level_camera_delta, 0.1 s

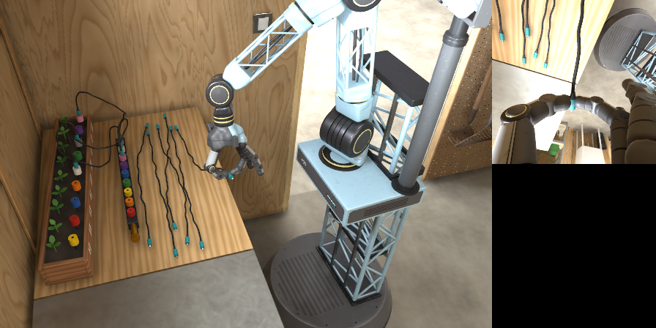R -35 971 1053, 10 96 -25, 85 5 52, 4, tips 0 -17 158, 30 95 176, 0 10 160, -30 93 177. Base. Camera 2073, 1 66 75, 100 -2 0

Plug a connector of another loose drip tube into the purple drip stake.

R512447512500490505496t500525483i500499500m500462468r500501500 B500500500
